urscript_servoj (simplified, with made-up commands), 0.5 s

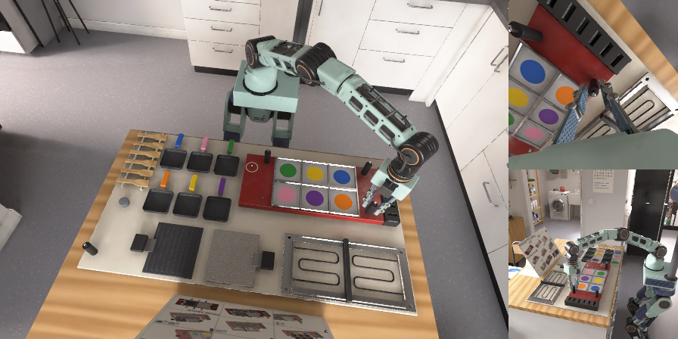R joints -30 59 24 43 -20 82 -101, 551 420 87, -1 0 -100, 54 84 -1, 29. Torso joints 354. Base. Camera 1036 79 892, -57 -5 -82, -13 99 4
servoj([-0.5268, 1.0259, 0.4184, 0.7487, -0.3538, 1.4247, -1.7584])
rq_move(202)
set_torso([0.354])
set_base([0.000, 0.000, 0.0000])

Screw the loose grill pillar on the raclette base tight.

servoj([-0.5080, 1.0296, 0.4744, 0.7562, -0.4054, 1.4265, -2.1237])
rq_move(232)
